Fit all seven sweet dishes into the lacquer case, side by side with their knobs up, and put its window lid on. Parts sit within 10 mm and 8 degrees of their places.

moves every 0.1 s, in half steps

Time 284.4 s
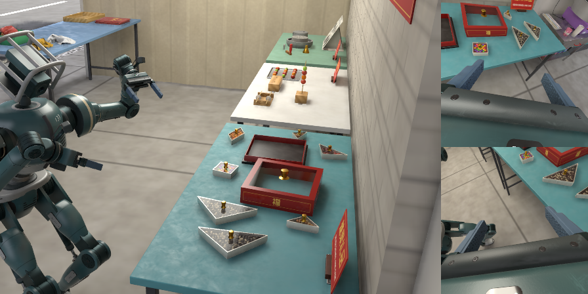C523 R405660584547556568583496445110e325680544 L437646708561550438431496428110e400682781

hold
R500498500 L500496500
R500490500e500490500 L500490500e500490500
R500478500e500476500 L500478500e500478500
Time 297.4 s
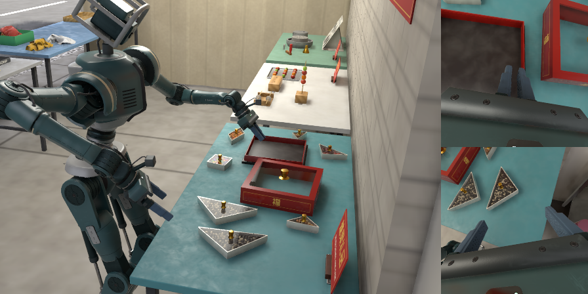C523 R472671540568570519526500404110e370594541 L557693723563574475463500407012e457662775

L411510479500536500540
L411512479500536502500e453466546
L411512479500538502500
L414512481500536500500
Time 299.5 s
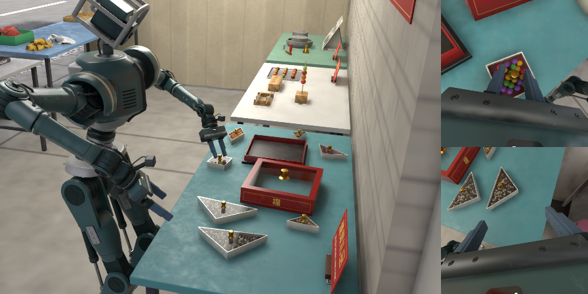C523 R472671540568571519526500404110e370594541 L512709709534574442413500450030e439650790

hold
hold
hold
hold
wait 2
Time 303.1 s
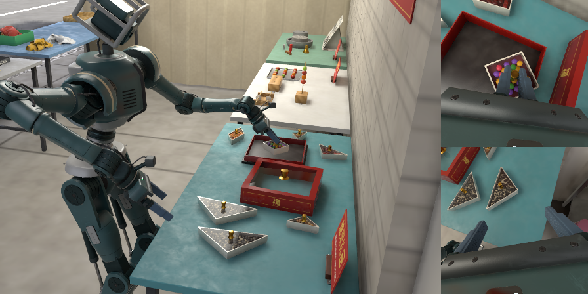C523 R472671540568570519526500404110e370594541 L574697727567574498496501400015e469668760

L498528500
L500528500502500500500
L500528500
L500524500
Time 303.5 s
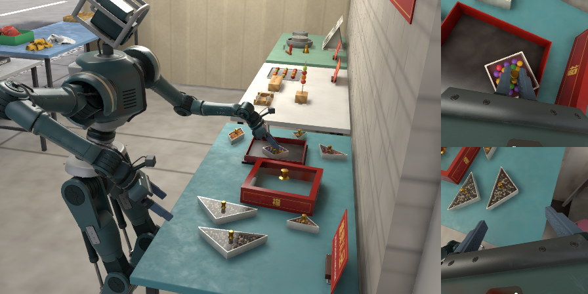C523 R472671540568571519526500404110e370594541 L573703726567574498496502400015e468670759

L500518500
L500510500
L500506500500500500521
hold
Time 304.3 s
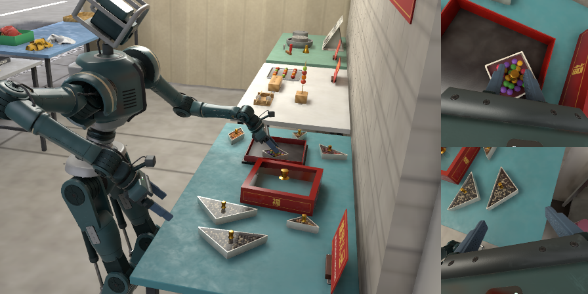C523 R472671540568570519526500404110e370594541 L574706727567574498496502400036e468670758

L500484500
L499466496
L491444479
L479438460
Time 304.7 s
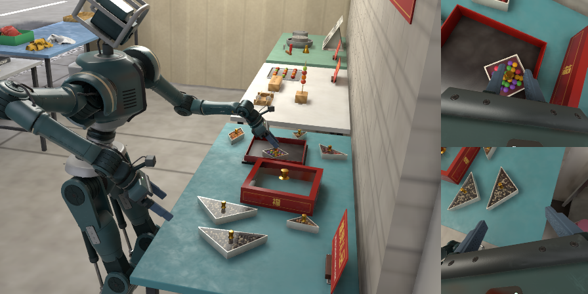C523 R472671541568570519526500404110e370594541 L572698724567574498496502400036e469669759

L463452435
L451478413498502502516
L445496402e506514472
L444504398499502504500e516498480
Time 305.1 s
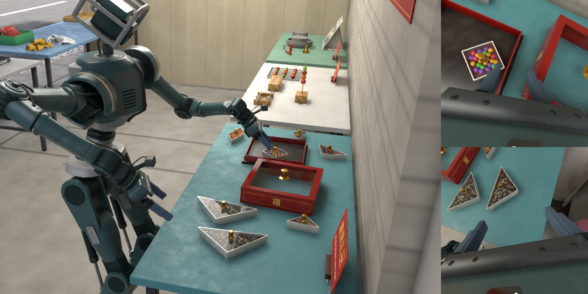C523 R472671540568570519526500404110e370594541 L562693705566575498495501400052e469671755

L444506400e526484486
L445506402500502502500e531482483
L445508402498502502500e533484474
L445508402499502504500e540480466
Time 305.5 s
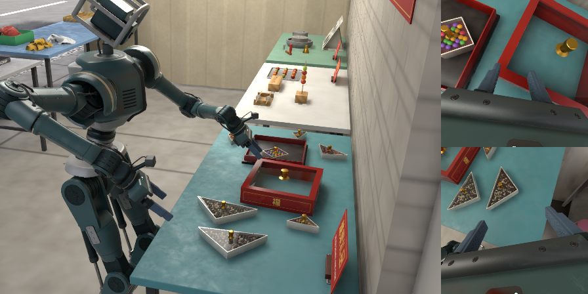C523 R472671540568570519526500404110e371594541 L550695684566576497494501400052e476668751

L445508404499502504500e542478460
L445508402e542480449
L444506400498502502500e537482438
L444506400499504504500e533486429
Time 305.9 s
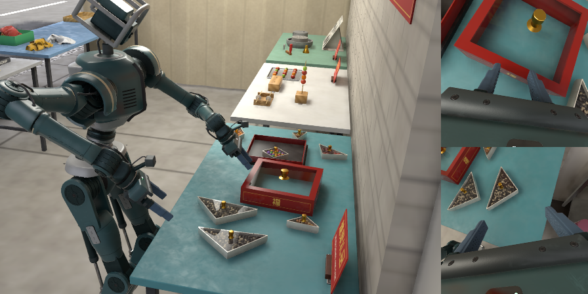C523 R472671540568571518526500403110e370594541 L540696666565576496493501400052e484664740

L445508402e528488424
L445508402e528480418
R500500500 L444506400498502502500e530468413
L445506402499502504500e527460410
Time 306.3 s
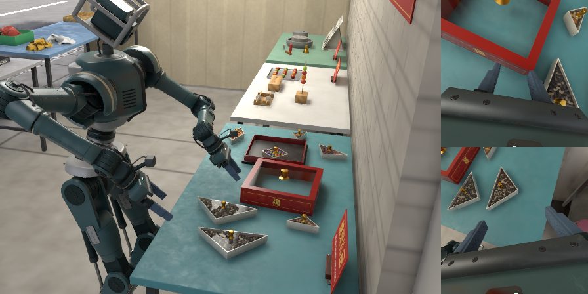C523 R472671540568571518526500403110e370594541 L527697642563577495492500400052e490659723

L445506404e520456405
L443506402501502504500e512452399
L445508404e504450399
L449506411498502502500e494452403
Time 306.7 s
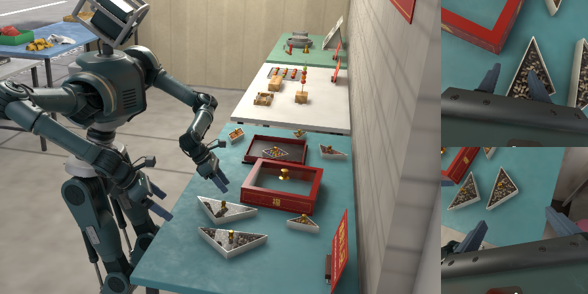C523 R472671540568571518526500403110e371594541 L517699624562578495491501400052e493650701

L459504429498502502500e491458422
L472502451
L486502476
hold
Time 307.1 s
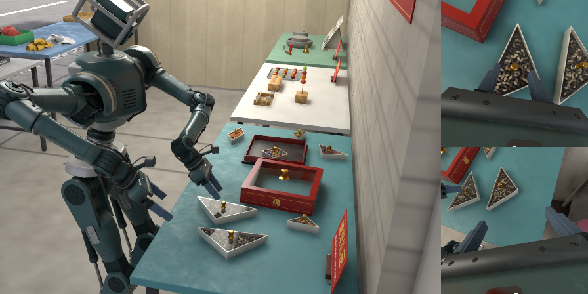C523 R472671540568571519526500404110e370594541 L511699613561579494490500400052e491644689

L500500500
hold
L502502500
L510516500
L518530498
L520536496
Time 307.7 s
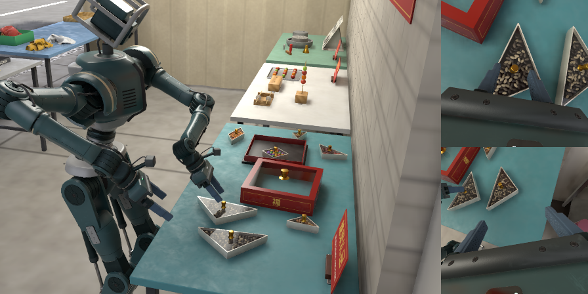C523 R472671540568570519526500404110e370594541 L513702613561579494490500400052e490646689

L520536496500500500460
L516528496500500500460
L512520497500500500460
L506510499500500500460
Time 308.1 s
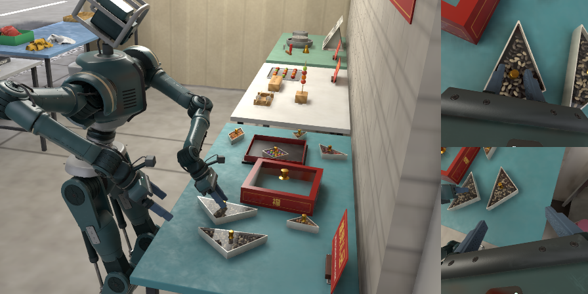C523 R472671540568570519526500404110e370594541 L517709612561579494490500400032e489648688

hold
hold
hold
hold
hold
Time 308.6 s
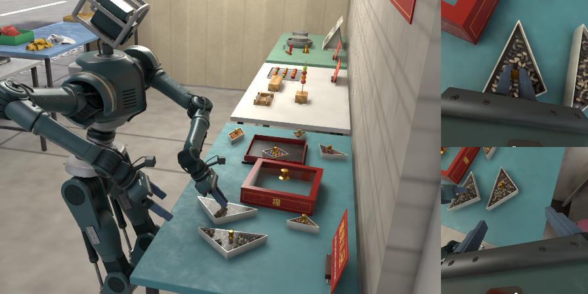C523 R472671540568570519526500404110e370594541 L517709612561579494490500400015e489648688

L500490500
L500478502
L503456505500502500500
L507438511500504500500
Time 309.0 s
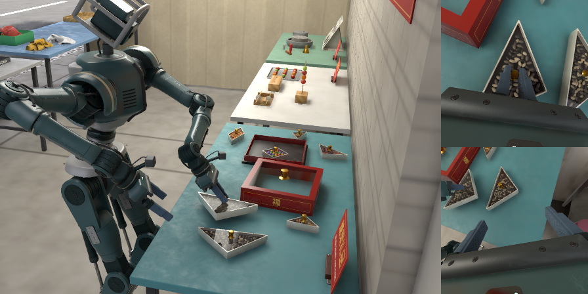C523 R472671540568570519526500404110e370594541 L517703613561579494489500401015e490646689

L511418520500512500500
L515410529500520498500
L517412537500524498500
L519420537500522500500
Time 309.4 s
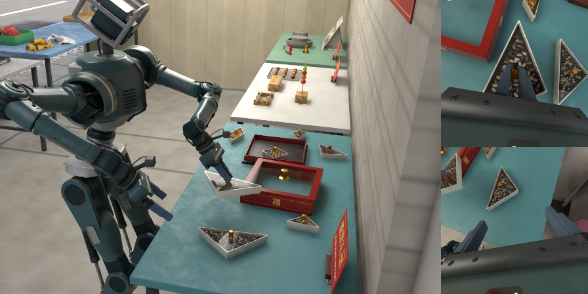C523 R472671540568570519526500404110e370594541 L520687618560579486477500403015e497637700

L515438529500516500500
L511458520500510500500
L505478511
L501492504500502500500
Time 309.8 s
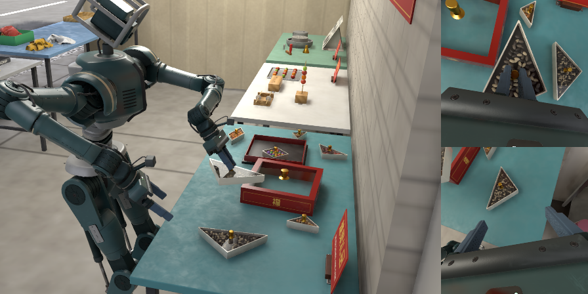C523 R472671540568570519526500404110e370594541 L522678623558579481469500405015e500632708

hold
hold
B500501500
B502504500
B505509500
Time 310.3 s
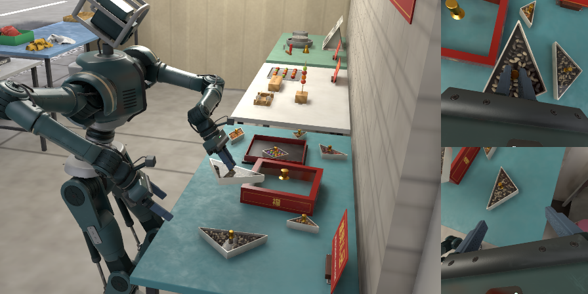C523 R472671541569570519526500404110e371594541 L522678623558579481469500405015e501632709

B508515500
B511520500
B513524500
B515528500
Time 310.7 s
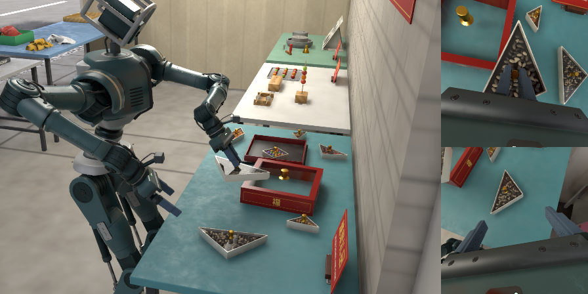C523 R478671548568570519526500404110e377594548 L528678630558579481469500405015e507632715

B517531500
B518533499
B519535499
B520537500
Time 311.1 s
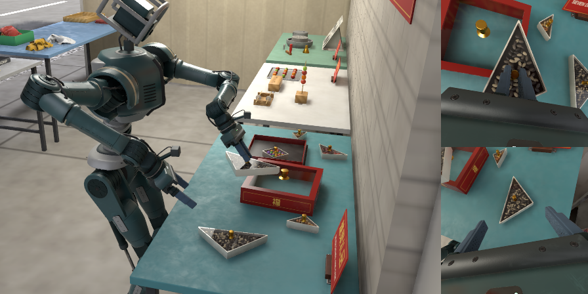C523 R489671559569570518526500403110e387594560 L539678642558579481469500405015e517632727

L500498500 B521538500
B521538500
B520537500
B519535500
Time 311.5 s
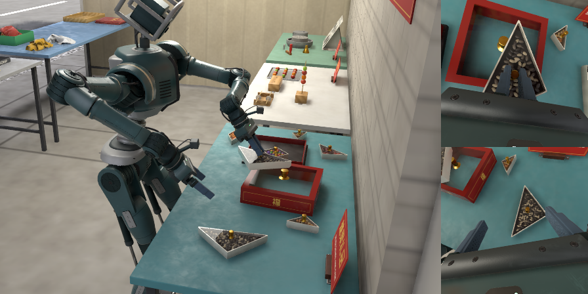C523 R501671573568571518526500403110e399594574 L551678656558579481469500405015e529632741

B518534500
B517532500
B516528500
B513524499
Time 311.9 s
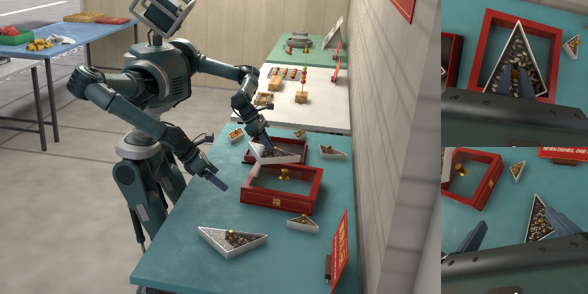C523 R511671585568571518526500403110e409594585 L561678667558579481469500405015e540632752

B511520499
B508515500
B506510500
B503505500
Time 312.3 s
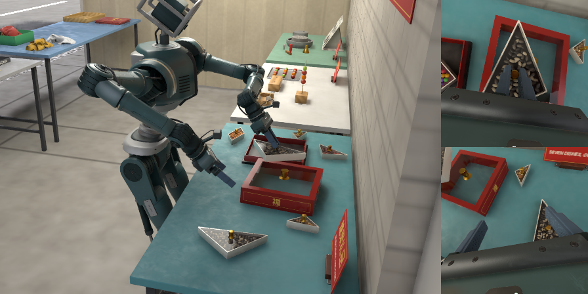C523 R516671590568571518526500403110e415594591 L566678673558579481469500405015e545632758

hold
hold
L505500515500508500500
L514502534500516500500
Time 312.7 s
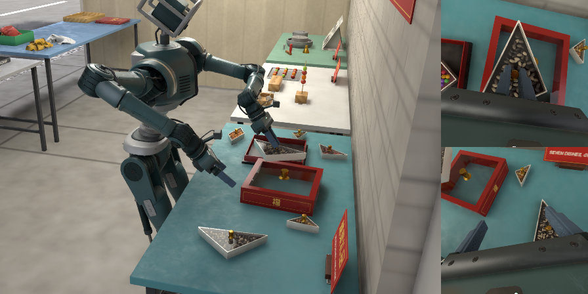C523 R516671590569570518526500403110e415594591 L567678674558579479466500406015e545632760

L524504552500526500500
L528504561500534500500
L529506565498538498500
L530506567498538498500
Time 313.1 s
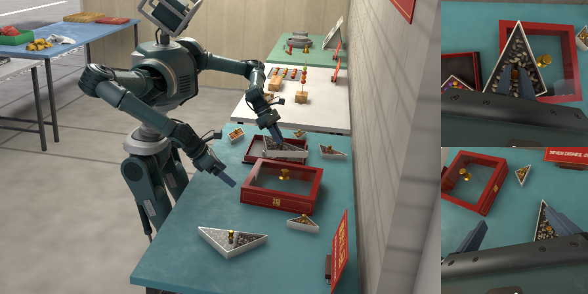C523 R516671591569570518526500403110e415594591 L572679684552579469449500414015e546631780

L527506566500538500500
L529504565500538500500
L530506567500538500500e477478581
L530506567500538500500
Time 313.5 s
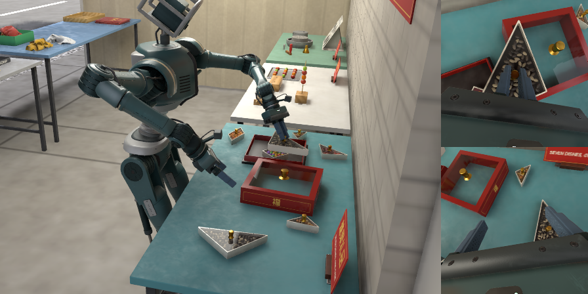C523 R516671591569570518526500403110e415594591 L578681700539579453424499435015e542628799

L532506567500540498500
L531506565500538498500
L532506569502538498500
L532506567502538498500
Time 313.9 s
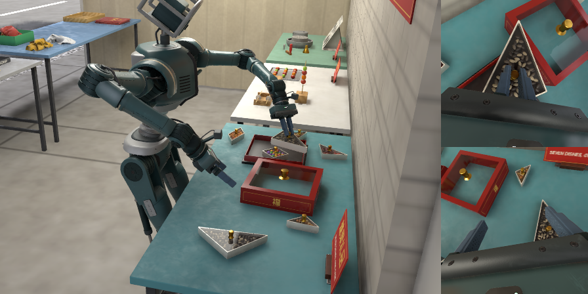C523 R516671591569570518526500403110e415594591 L584682713526579445410499455015e536626810

L532508567500538498500
L530512567500538498500
L527516566502538498500
L527520564502536500500
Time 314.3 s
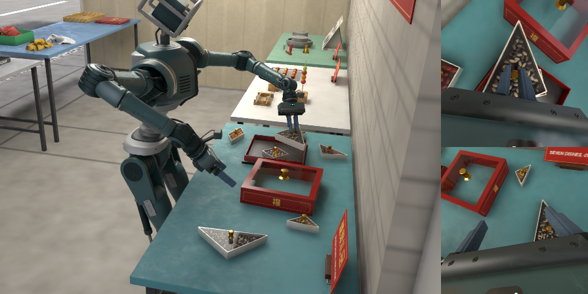C523 R516671591569570518526500403110e415594591 L590685727510579440402499482015e534630814

L520528545500526500500
L512532526500514498500
L505520511
L501504504
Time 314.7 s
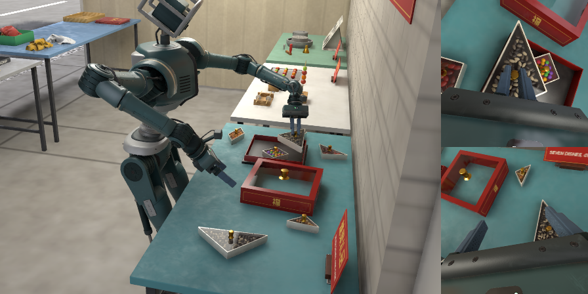C523 R516671591568571518526500403110e415594591 L594691735500579439400499498015e534633813

hold
hold
L502510498500502500500
L501520496502504498500
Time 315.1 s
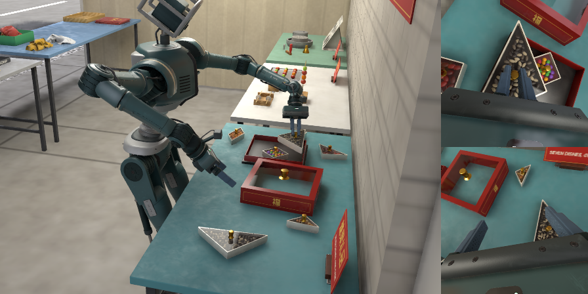C523 R516671591569571518526500403110e415594591 L594692735500579439400499499015e534634812

L502528498
L500530500
L500530500
L500528500
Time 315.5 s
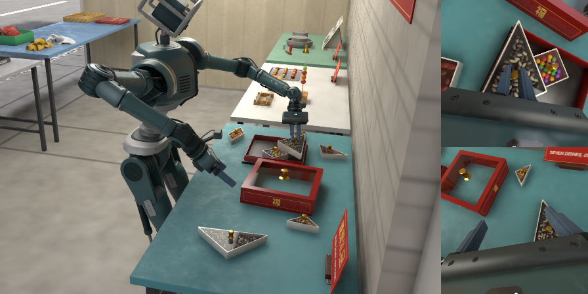C523 R516671591568571518526500403110e415594591 L594698735500580440400500500015e534637810

L500526500
L500526500
L500522500
L500516500
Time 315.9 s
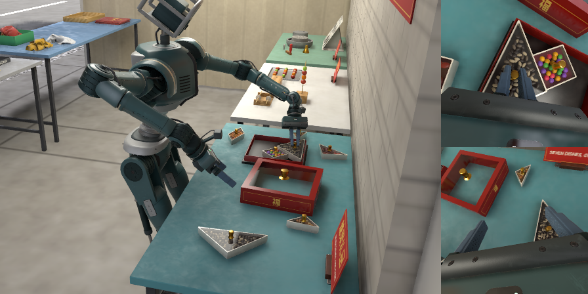C523 R516671591568571518526500403110e415594591 L594704735500580440400500500015e534639809

L500510502
L498508500500500500521
hold
L498502500
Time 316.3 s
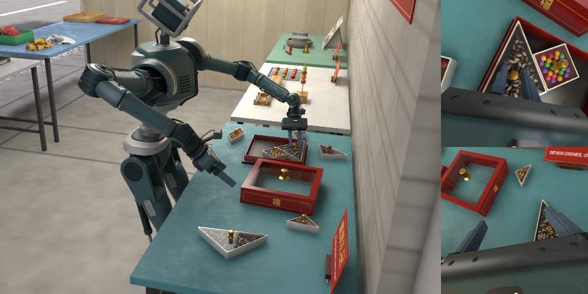C523 R516671591569570518526500403110e415594591 L594706735500580440400500500030e534640808

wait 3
L500500500
hold
hold
L500486500
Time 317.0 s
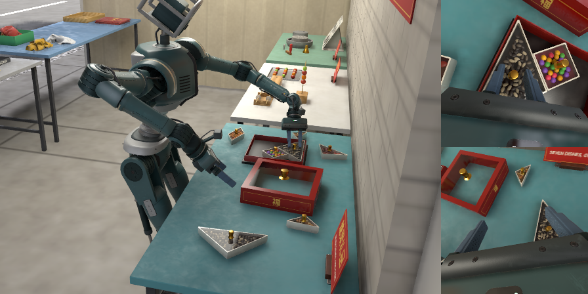C523 R516671591569570518526500403110e415594591 L594706735500580440400500500036e534640808

L502468500
L515450503500496500500
L530442507498490500500
L544458513496480499500e505476503
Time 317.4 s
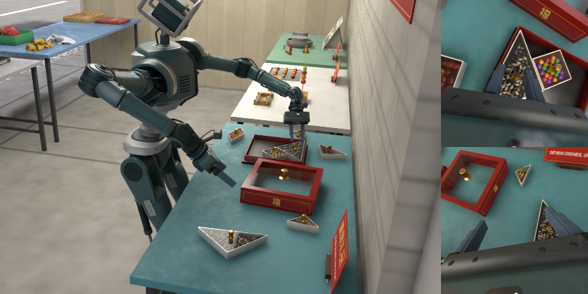C523 R516671591569570518526500403110e415594591 L597697736503579439400500496036e535636810

L551480515494470499516
L553496515492466500500
L552500513491466498500
L552504513491464498500
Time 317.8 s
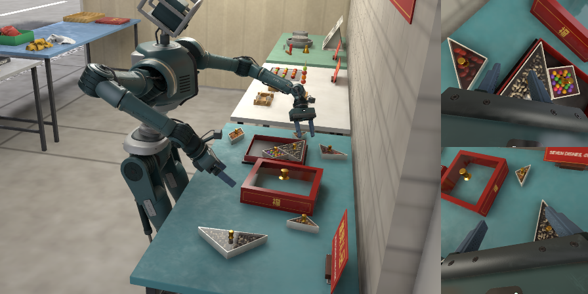C523 R516671591569570518526500403110e415594591 L607694738515577437403500477052e535635810

L552506513493464497500
L550508513493464497500
L550508513493464495500
L551508515493466495500
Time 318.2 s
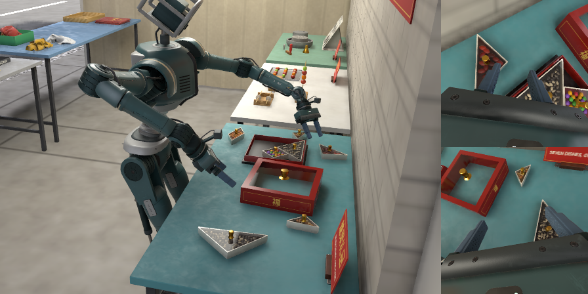C523 R516671591569570518526500403110e415594591 L619696741535572440414500449052e535637808

L551508515493466495500
L549510516495466495500
L546508512495468495500
L539504510497476495500
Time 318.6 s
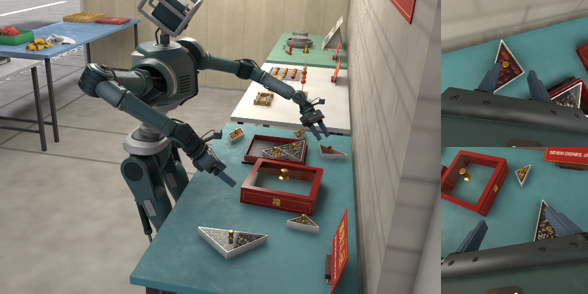C523 R516671591569570518526500403110e415594591 L629698744551568448429500430052e537637805

L528504508497484497500
L515502505500490498500
L505502503500496500500
hold
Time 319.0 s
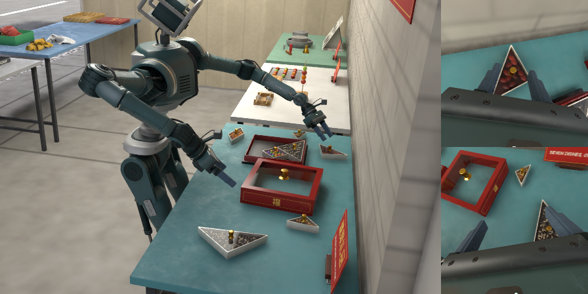C523 R516671591569571518526500403110e415594591 L633698746557567452435500424052e538637803

hold
L505516493
L511534487
L517544486
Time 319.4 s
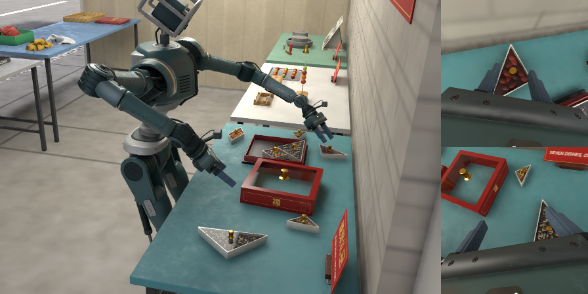C523 R516671591569570518526500403110e415594591 L634700745556567451435500424052e538640800

L518540488500500500460
L512532489502500500460
L508522492502500500460
L505510497500498500460
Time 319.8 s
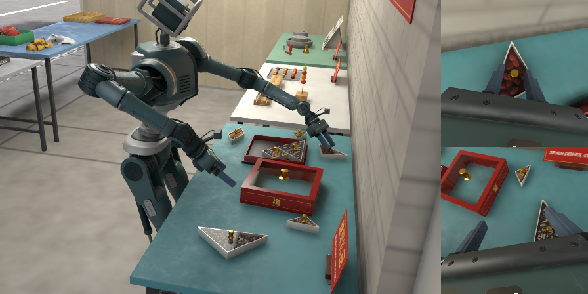C523 R516671591569570518526500403110e415594591 L637708742556567451434500425033e539646791

L502504500500498500467
hold
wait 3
L500500500
L500498500
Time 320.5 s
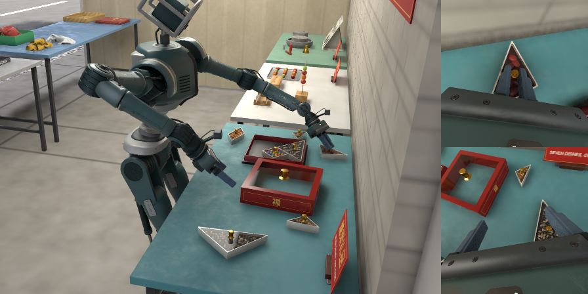C523 R516671591569570518526500403110e415594591 L637709742556567452435500424015e539646791

L500488500
L500472500
L495446497
L483424496500502500500
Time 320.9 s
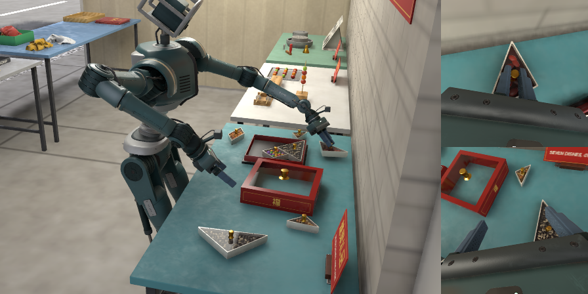C523 R516671591568571518526500403110e415594591 L637703742557567452435500424015e540642794

L451424491498504500500
L416438484498506500500
L393460479498508500500
L386476475498508500500
